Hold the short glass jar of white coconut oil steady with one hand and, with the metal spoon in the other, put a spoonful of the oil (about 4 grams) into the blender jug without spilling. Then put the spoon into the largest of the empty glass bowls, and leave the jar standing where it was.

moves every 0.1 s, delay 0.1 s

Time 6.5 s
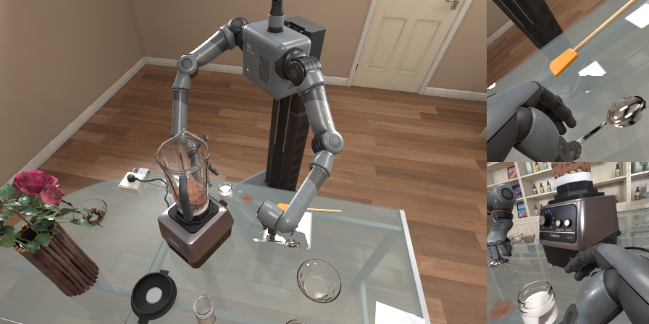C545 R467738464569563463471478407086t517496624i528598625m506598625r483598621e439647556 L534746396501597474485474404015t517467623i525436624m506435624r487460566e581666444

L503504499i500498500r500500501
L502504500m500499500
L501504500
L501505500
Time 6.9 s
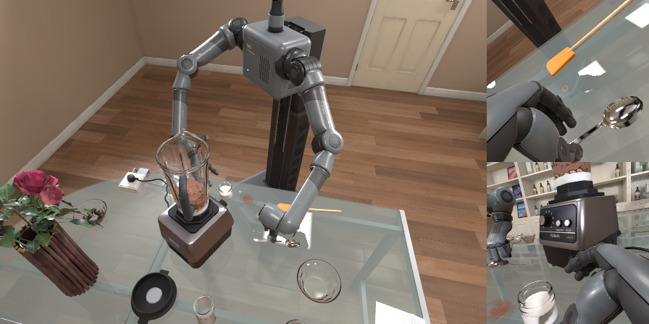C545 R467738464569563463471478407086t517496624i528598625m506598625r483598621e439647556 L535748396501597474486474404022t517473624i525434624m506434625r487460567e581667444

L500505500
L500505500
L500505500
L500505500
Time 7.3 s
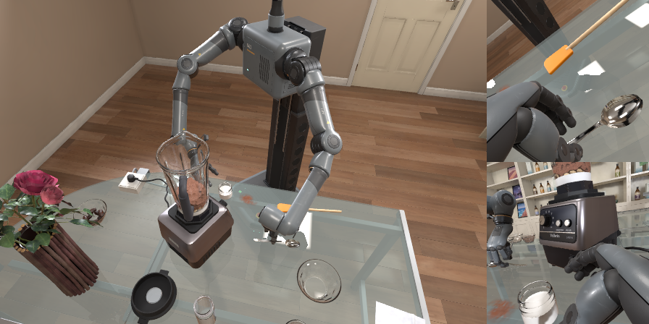C545 R467738464569563463471478407086t517496624i528598625m506598625r483598621e439647556 L535750395501597474485474404023t517473624i525434624m506434625r487460567e580667444

L500505500
L500505500
L500505500
L499505501
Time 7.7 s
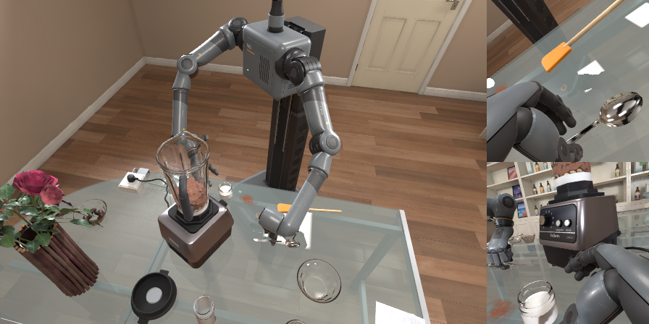C545 R467738464569563463471478407086t517496624i528598625m506598625r483598621e439647556 L535752395501597474485474404022t517473624i525434624m506434625r487460567e579668444

L500500500
Li500499501
hold
hold
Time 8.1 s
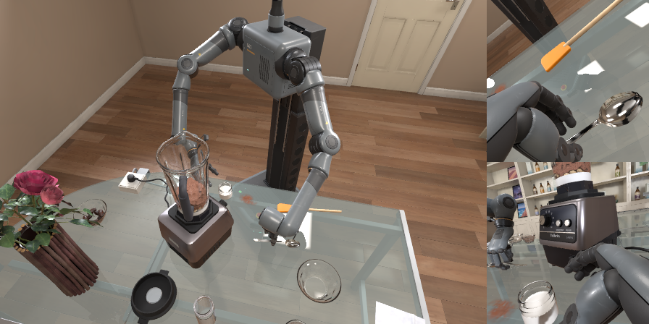C545 R467738464569563463471478407086t517496624i528598625m506598625r483598621e439647556 L535752395501597474485474404022t517473624i525434625m506434625r487460567e579668444

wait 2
L499500496
L499500492
L499500494
hold
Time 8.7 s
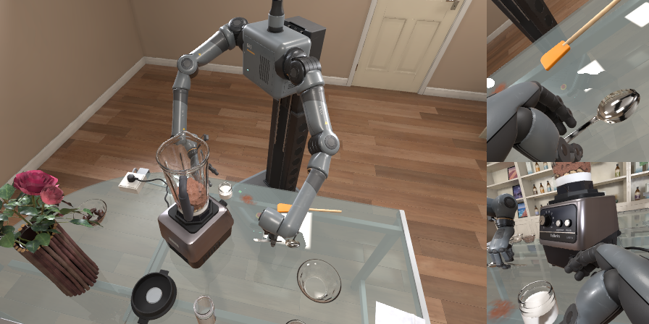C545 R467738464569563463471478407086t517496624i528598625m506598625r483598621e439647556 L535752393501597474486474404022t517473624i525434625m506434625r487460567e577667443

hold
R503501498 L500501499t500497500i500503500m500503500
R507503496 L500502498t500494500i499506500m500505500
R512505493 Lm500506500
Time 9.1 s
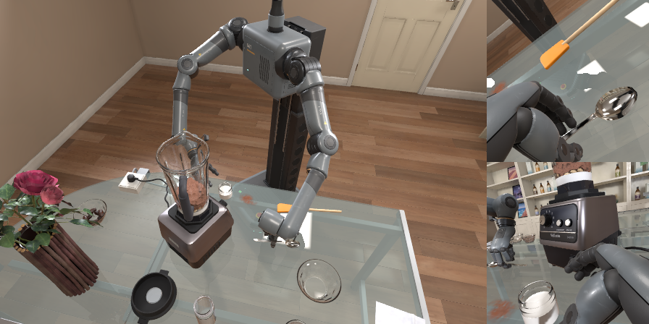C545 R468739463569563463471478407086t517496624i528598625m506598625r483598621e440648556 L535752393501597474485474404020t517472624i525436625m506435625r487460567e576667443

R516507490 L500502499t500495500i499505500m500506500
R518509489 Lt500495500i499506500m500506500
R518510489499500500500 Lt500495500m500506500
R515510491 Lt500495500i499505500m500506500
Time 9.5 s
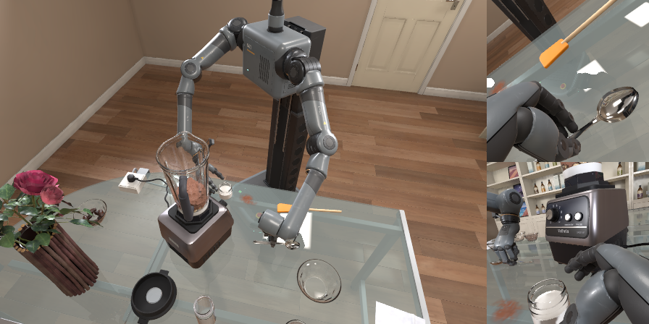C545 R476742458569562463471478407086t517496624i528598625m506598625r483598621e445653552 L535753393501597474485474404005t517465624i524444625m506443625r487460567e576667443

R514510493 Lt501493498i500504499m500504498
R512510493 Lt503477490i499510495m500510494r500500497
R511510494 Lt505463480i499517491m500516489
R508508496 Lt506461477i499518490m500518489r500500497
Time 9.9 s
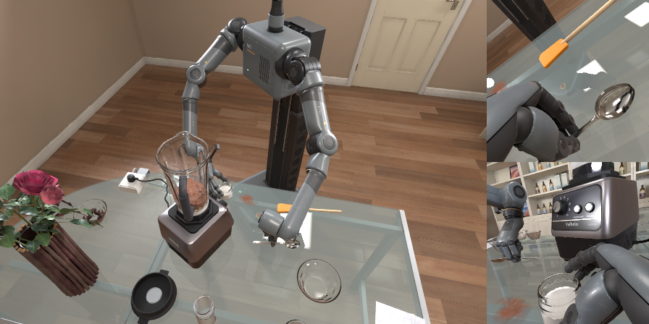C545 R482747456569562463471477407086t517496624i528598625m506598625r483598621e450658549 L535753393501596474485474405000t517460622i524447624m506447623r487460565e576667443

R505504497 Lt505465480i498519491m500516491r500500497
R502502499 Lr500500497
R501501500 Lr500500497
Li498520490r500500497
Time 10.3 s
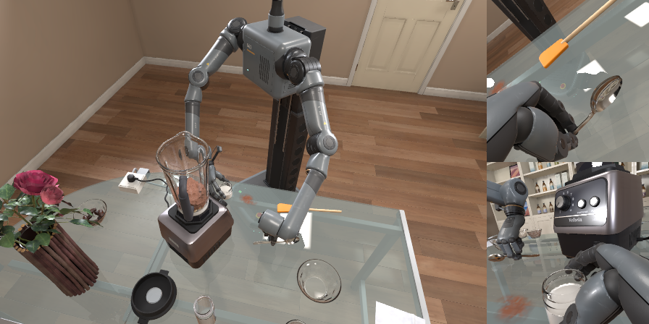C545 R483748455569562463471477407086t517496624i528598625m506598625r483598621e452659549 L535753393501596474485474404000t517459622i524447624m506447623r487460561e576667443

hold
Rt500502500i500497500m500498500r500498500 Lr500499497
Rt500507500i499492500m500492500r501492500 L500498500
Rt500511500i499488500m500488500r501488500 L500495500
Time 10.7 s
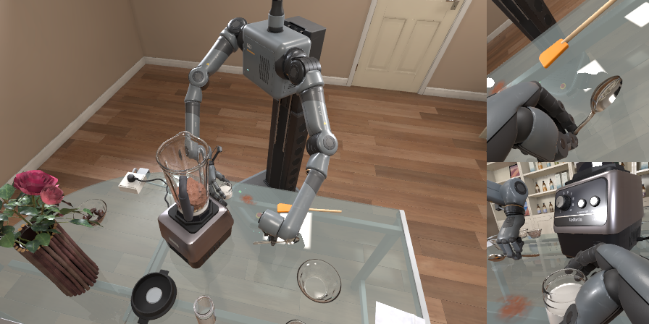C545 R483748455569562463471477407080t517498624i528594625m506596625r483595621e452659549 L535752393501596474485474404000t517459622i524447624m506447623r487459558e576667443

Rt500510500i499488500m500488500r501488500 L500488501r500499499
Rt500509500i500495500m500495500r500495500 L499481502501501502500
Rt500503500i500496500m500495500r500496500 L497474505501503504500
Rt500504500i500496500m500498500r500495500 L496471508501504506500
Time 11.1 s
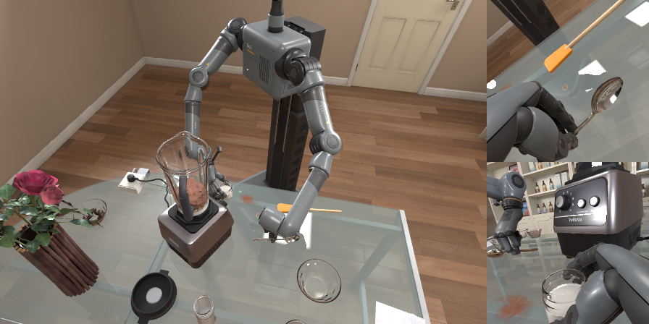C545 R483748455569563463471477407061t517508624i527585625m506585625r484585621e452659549 L534745394498597474484474405000t517459622i524447624m506447623r487458557e581665443

Rt501521498i499486499m500493499 L493472513502506509500
Rt502537493i498478497m500490498 L491476518502507512500
Rt503541490i498476496m500488497 L488481522502509513500e520503512
Rt504539491i498475496m500486497r500498500 L487485524502510514500
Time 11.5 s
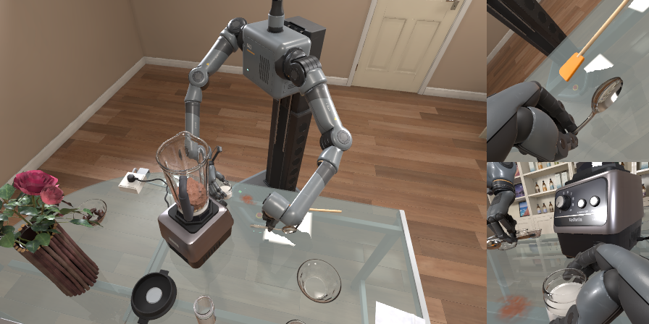C545 R483748455569562463471477407056t516511624i527584625m506584625r484580621e452659549 L530734401479595478478474406000t517459622i524447624m506447623r487458557e590664446

Rt504531494i498478497m500487498r500496500 L486487524502510515500
Rt504523496i499483498m500490498 L485487525502510515500
Rt503516498i499487499m500492499r500497500 L485488525503511515500
Rt502512499i499490499m500494499 L486488525503511515500
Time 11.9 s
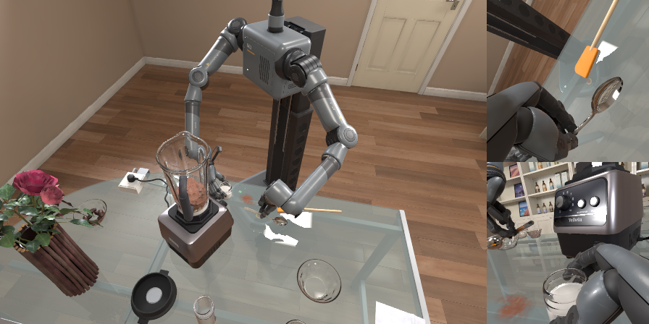C545 R483748455569563463471478407057t517510624i527583625m506583624r485577621e452659549 L522729412456589487470471409000t517459622i524447624m506447623r487458557e597666452

Rt502509500i499492500m500495500 L486488525502510515500
Rt501507500i499494500m500496500 L486488524502510515500e506509515
Rt501507500 L485488524502511516500
Rt501511500i499493500r500498500 L485488525502511516500
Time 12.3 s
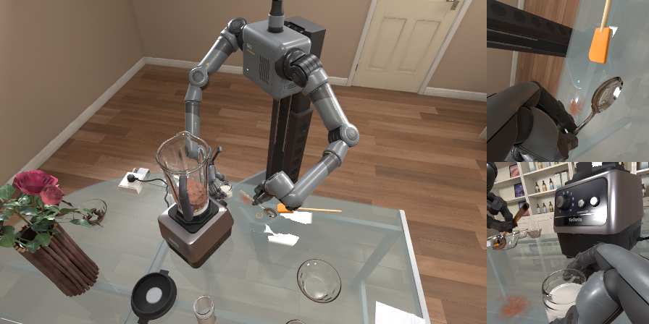C545 R483748455569563463471478407058t517508624i527583625m506582625r485576621e452659549 L515723424435576498463466413000t517459622i524447624m506447623r487458557e600669458

Rt501517499i499490499m500495499 L485488524502510515500
Rt501520498i499488499m500494499 L485489524503510514500
L485489525502511515500
L485489524502510515500
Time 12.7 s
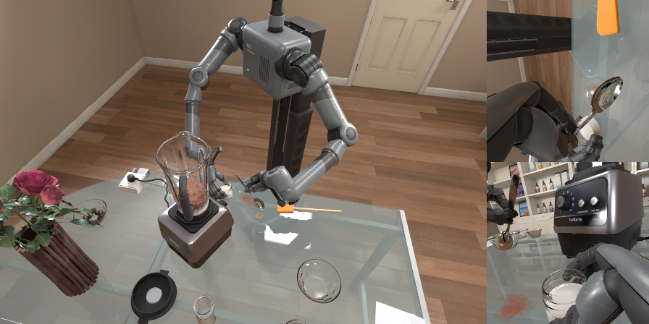C545 R483748455569563463471478407057t517509624i527583625m506582625r485576621e452659549 L508717435420559512458460418000t517459622i524447624m506447623r487458557e601672463

Rt501517498i499489499m500495499 L484488524502510515500
Rt501515499i499490499 L484489525502511515500e494511511
Rt500514499i499491499 L484489525502511515500
Rt500513499i499492499m500496499 L484489525503510515500
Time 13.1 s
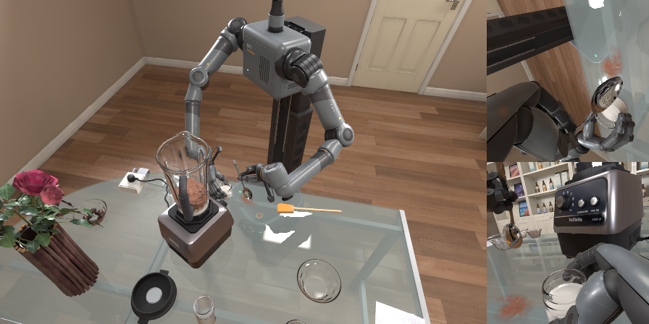C545 R483748455569563463471477407057t517509624i527582625m506582624r485575621e452659549 L501712446412539527456453424000t517459622i524447624m506447623r487458557e599677467

Rm500497500r500500499 L484489524503510515500
Rt500512500i500493500 L483489524502510515500i498521489m500515491r500499500
Rr500499500 L483489524502510515500
Rr500499500 L483491523503510515500
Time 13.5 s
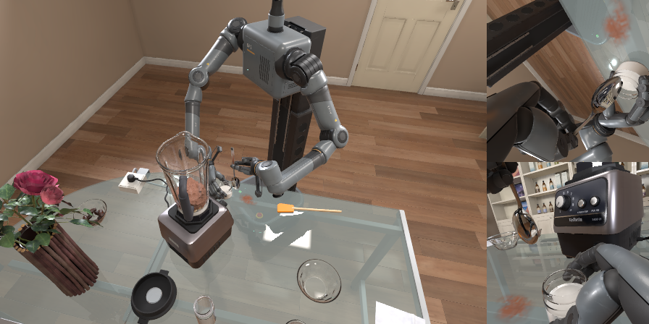C545 R483748455569563463471478407058t517509624i527583625m506583625r485576621e452659549 L493706457411517542456445429000t517459622i524447624m506447623r486457557e595681470

Rt501514499i499490499m500495499r500498500 L485498517505509512500
Rt501518498i499488499m500494499r500497500 L487505511507506508500
Rt501520498i499487499m500493499 L491513503509503503500
Rt501519498i499488499m500494499r500498500 L494517498510502500500e482507499
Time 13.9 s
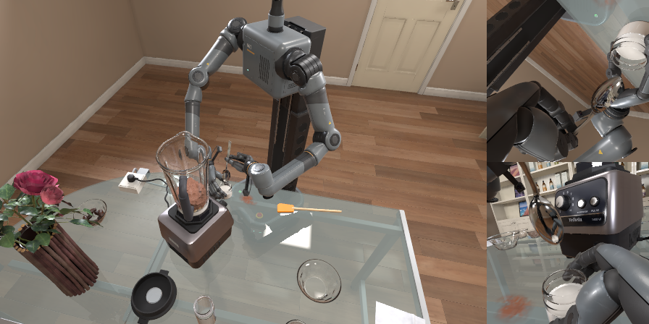C545 R483748455569563463471478407057t517509624i527583625m506582625r485575621e452659549 L488707463414501551456447427000t517459622i524447624m506447623r486457557e588684471

Rt501517498i499489499r500499500 L497515495508501499500e486505499
Rt501516498i499490499m500495499 L498511497505500498500e492503498
Rt501515499i499491499 L499505498e496501499
Rt501513500m500496500
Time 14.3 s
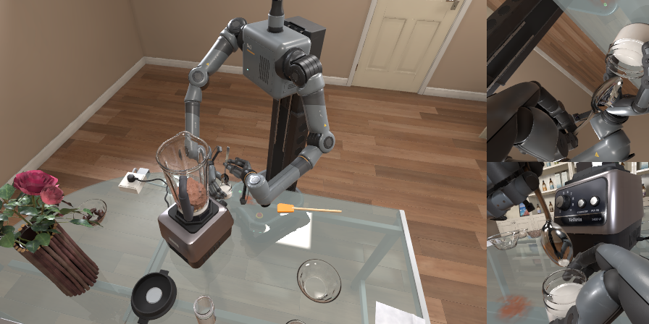C545 R483748455569563463471478407057t517509623i527582625m506582624r485575621e452659549 L487712461414498552455455423000t517459622i524447624m506447623r486457557e584686470

Rt501512500i500493500
Rt501511500m500497500
Rt501513499m500496499 L500501500
Rt500516499i499490499m500495499 L500505501
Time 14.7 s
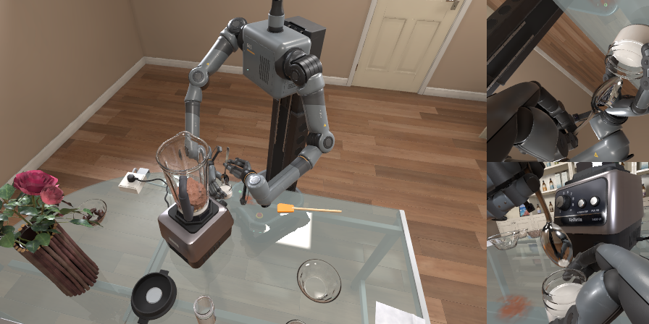C545 R483748455569563463471478407058t517508624i527583625m506582625r485575621e452659549 L487712461414499552455454423000t517459622i524447624m506447623r486457557e584686470

Rt500517498i499489499 L500511502
L500517502499500499500
Ri499490499 L500522502
Rt501515499i500491499 L500524503499500500500
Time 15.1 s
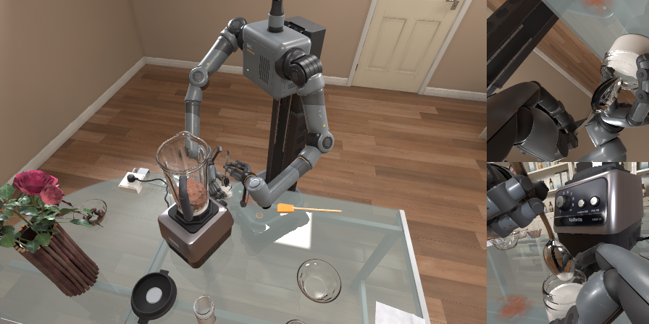C545 R483748455569563463471478407057t517509623i527583625m506582625r485576621e452659549 L487719462414500552454454424000t517459622i524447624m506447623r486457557e583686470

Rt501513500i500492500m500496500 L500523502498499500500
Rt500512500m500495500r500498499 L501521502495499501500
Rt500511500 L501519503493500502500
Rt500513499i499491499m500495499 L502514505488500504500
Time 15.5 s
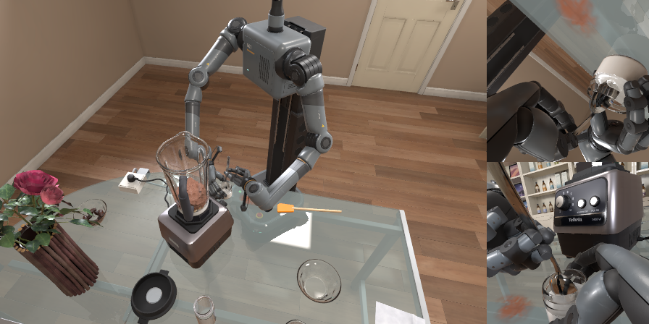C545 R483748455569563463471478407058t517508624i527583625m506582625r485575621e452659549 L487729463414501551456449427000t517459622i524447624m506447623r486457557e582687471

Rt501517499i499489499m500494499 L502509506484500505500
Rt501518499 L503508506483501505500
L503508505483502506500
Rt501516499i499490499 L504505507482503506500t506466481i498522488m500514492e514498510
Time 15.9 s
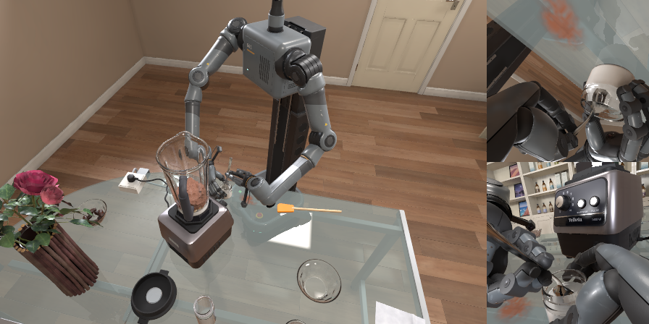C545 R483748455569563463471478407057t517508624i527582625m506582625r485575621e452659549 L488733466415506552460429443000t517459622i524447624m506447623r486457557e588686474

L505500509482504506500
Rt500515499i499491499m500495499r500499500 L506497510483504507500
L506496510483503507500
Rt500514499 L506496509483503507500
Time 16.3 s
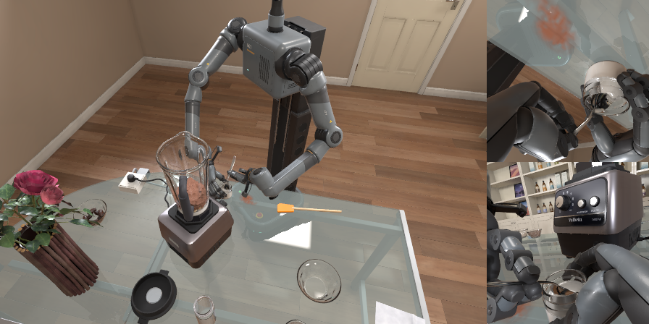C545 R483748455569563463471478407057t517508624i527582625m506582625r485575621e452659549 L490733469417511554465414463000t517459622i524447624m506447623r486457557e594684478

L506498508484504508500
L506501507484504508500
L506503506483503508500
L506504506483503508500
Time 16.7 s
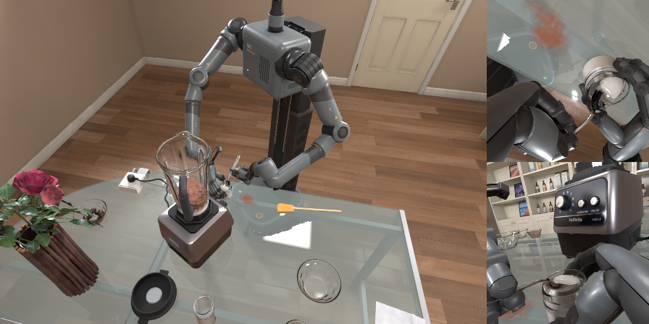C545 R483748455569563463471478407057t517508624i527582625m506582625r485575621e452659549 L493733473418515555476403491000t517459622i524447624m506447623r486457557e603681484

L505504505484503508500e513496518
L504505504484502508500
L503505504484501508500
Ri499492499 L503504503487501507500
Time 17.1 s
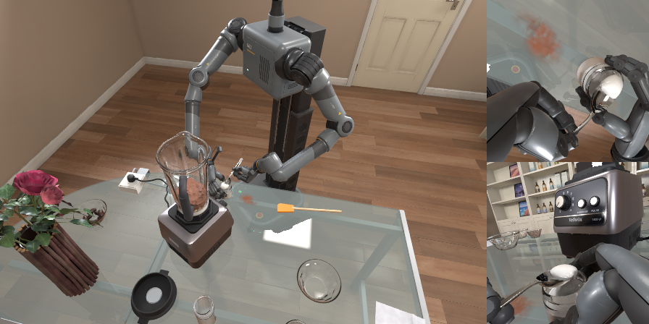C545 R483748455569563463471478407057t517508624i527582625m506582625r485575621e452659549 L495735475418518554488402516000t517459622i524447624m506447623r486457557e608679491

L502502502491501505500
R500500500 L501501501495500503500
hold
L500500501500500500500
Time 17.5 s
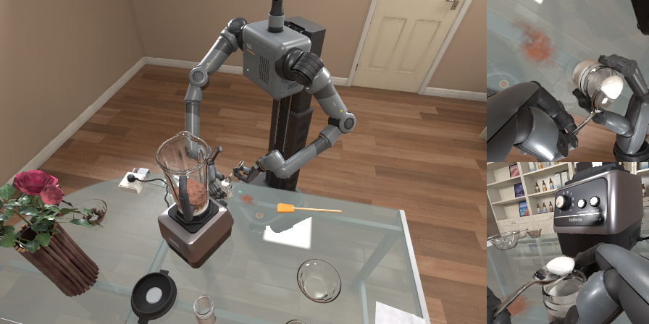C545 R483748455569563463471478407057t517508624i527582624m506582625r485575621e452659549 L495736475417519553494403525000t517459622i524447624m506447623r486457557e610678494

hold
hold
hold
hold
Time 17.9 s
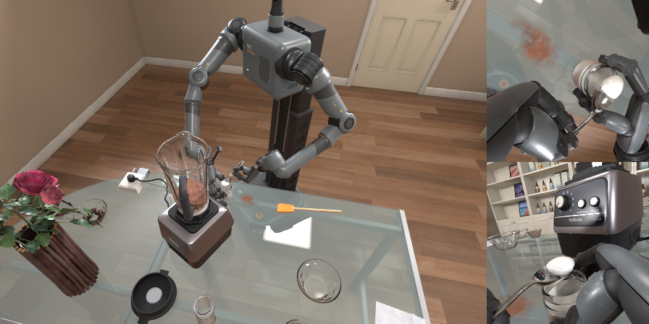C545 R483748455569563463471478407057t517508624i527582624m506582625r485575621e452659549 L495736476417519553494403524000t517459622i524447624m506447623r486457557e610678494

hold
L500496499499500500500
L500491499499500501500
L498483498498501501500
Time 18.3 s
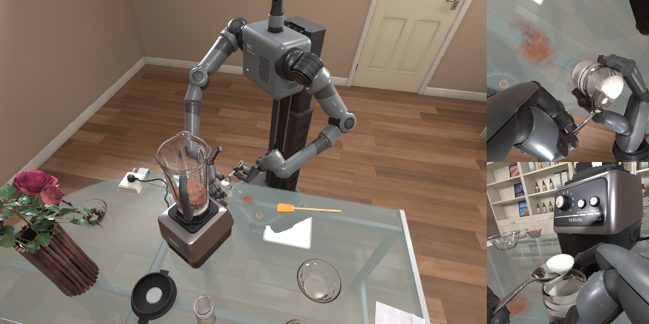C545 R483748455569563463471478407057t517508624i527582624m506582625r485575621e452659549 L495734475417519553494403525000t517459622i524447624m506447623r486457557e611677494

L496476497498501501500
L493467494498501501500e502497493
L491458492498501501500e500498490
L488452491499502501500e497499483
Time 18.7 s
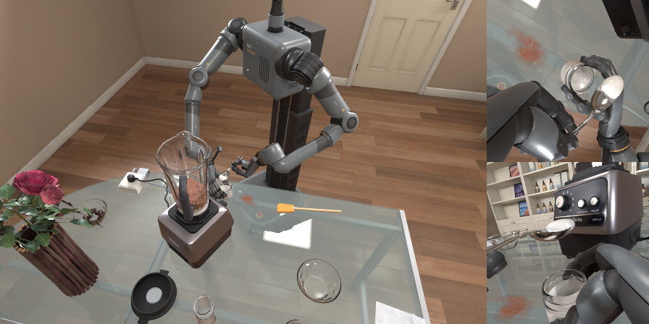C545 R483748455569563463471478407057t517508624i527582624m506582625r485575621e452659549 L493720473418520554496404528000t517459622i524447624m506447623r486457557e612676490

L486448489499502501500e493501477
L485448488500502501500
L485448488500502501500
L485447488500502501500
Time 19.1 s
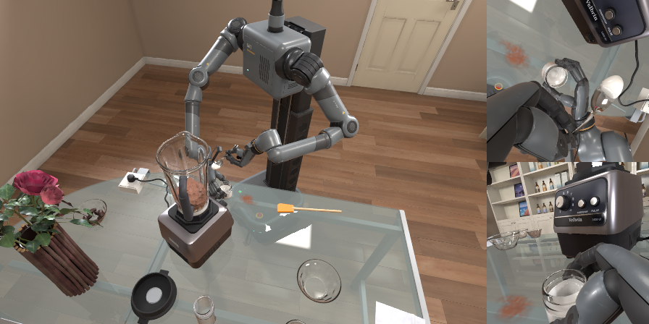C545 R483748455569563463471478407057t517508624i527582624m506582624r485575621e452659549 L486697468419519556497404529000t517459622i524447624m506447623r486457557e607676479

L485447488500502500500e477502466
L485447488500502500500
L485448488500502501500
L485448488500502501500t506467481m500513493
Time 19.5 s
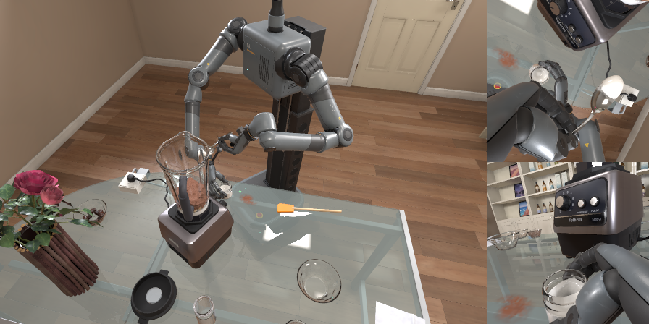C545 R483748455569563463471478407057t517508624i527582624m506582624r485575621e452659549 L480675462421520558498404530000t517459622i524447624m506447623r486457557e597675463

L485447488501502501500e465491463
L485447487501502500500e463488464
L486448488500503500500
L485447488
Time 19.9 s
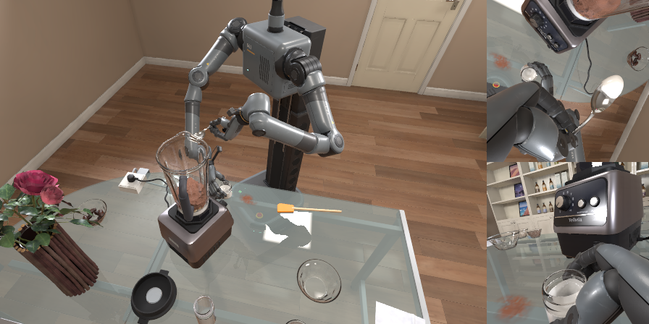C545 R483748455569563463471478407057t517508624i527582624m506582624r485575621e452659549 L474652457423520561498404529000t517459622i524447624m506447623r486457557e581669446

Rt501513500m500496500 L485447488500502501500
L486451488e467475475
L487454487501499501500e469476480
Rt501515499m500495499 L489460485502496500500
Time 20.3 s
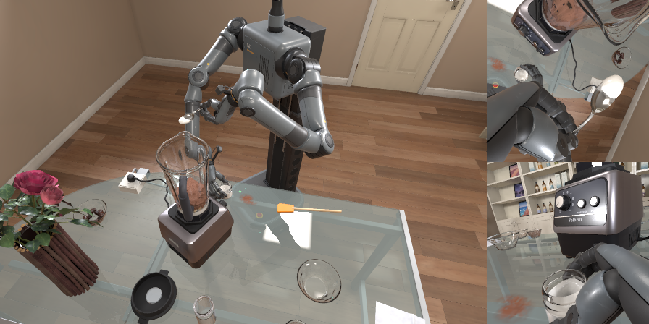C545 R483748455569563463471478407058t517508624i527582624m506582625r485575621e452659549 L467630451423519561499404529000t517459622i524447624m506447623r486457557e566658435

Rt501520498i499489499m500494499r500498500 L491468484503494499500
Rt501522498i499488499m500493499 L494476482504490499500i498523487
Rt501521498 L495484481505487499500
Rt500518498i499490499m500494499 L496489479506484499500
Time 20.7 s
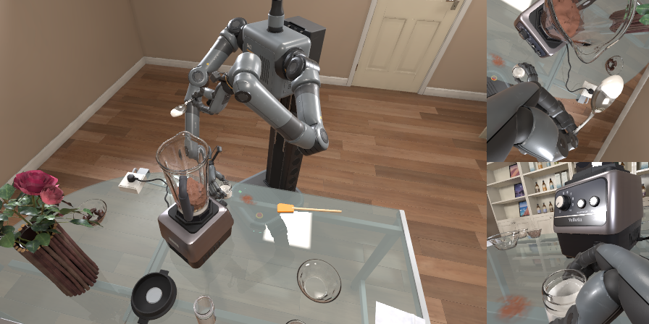C545 R483748455569563463471478407057t517508624i527582625m506581625r485575621e452659549 L464619443416518551493403523000t517459622i524447624m506447623r486457557e562650430

Rt500516498m500495499 L497493478507483499500
Rt500515499i499491500 L498495478507482498500
Rt500513499i499492499m500496499r500499500 L497495479506482498500e499495498
Rt500512500i499493500 L497495480507483498500
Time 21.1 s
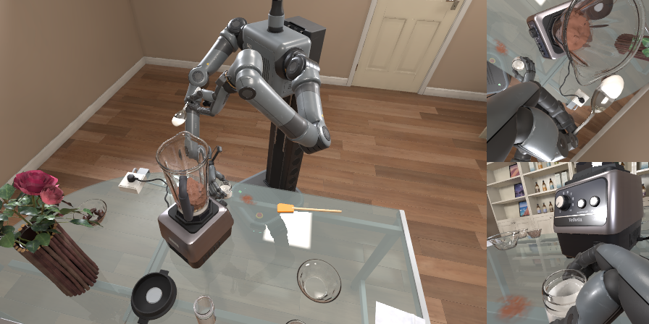C545 R483748455569563463471478407057t517508624i527582625m506581625r485575621e452659549 L462616432406516529486401510000t517459622i524447624m506447623r486457557e562647429

Rt500511500i500494500 L496495480508484498500
Rt500510500m500497500 L497496481509486499500
Rt500513500i499493500m500496500 L498496483511488499500
Rt501516499i499491499 L498495485514491499500
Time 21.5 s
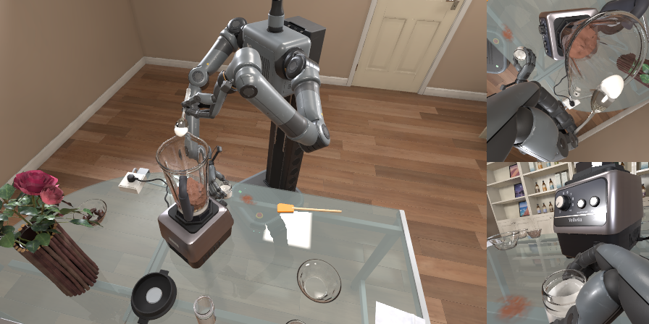C545 R483748455569563463471478407058t517508624i527582625m506582625r485575621e452659549 L461614423402516510484402492000t517459622i524447624m506447623r486457557e561645428

Rt501517499m500495499 L498496487515493500500
Ri499490499r500498500 L498497489517495501500
Ri499491499 L499497490518497502500
Rt500515499 L500497490519498502500
